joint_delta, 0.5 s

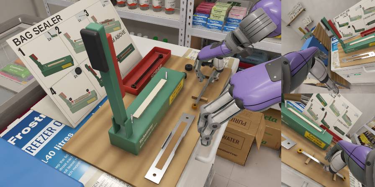R joints 126 75 -86 129 59 -85 76, 489 -296 57, 0 0 -100, 93 -37 0, 15, tips 15 32 124, 23 62 125, 7 62 126, -10 40 66. L joints 137 35 -55 111 78 -115 67, 482 105 274, 0 0 -100, -100 0 0, 96, tips 15 12 123, 21 -106 124, 4 -106 125, -13 -107 122. Torso joints 305. Camera 587 360 556, 14 -74 -66, -99 -14 -6

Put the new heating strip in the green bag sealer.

R465504485503462530512503t500498500i500501500m499501499r500500500
